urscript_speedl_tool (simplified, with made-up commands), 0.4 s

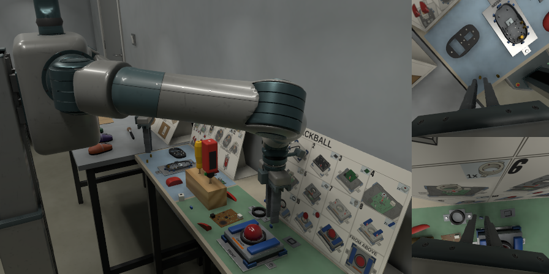R 184 619 918, 0 100 0, 23 0 -97, 23. L -275 616 1464, 0 100 0, -6 0 -100, 19. Base. Camera 656, -1 36 93, 100 3 0

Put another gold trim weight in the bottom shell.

right: speedl(in_tool([0.001, 0.000, 0.001, 0.00, 0.00, 0.00]), a=5)
right: rq_move(208)
left: speedl(in_tool([0.001, 0.000, 0.008, 0.00, 0.00, 0.00]), a=5)
left: rq_move(218)
set_base([0.000, 0.000, 0.000])
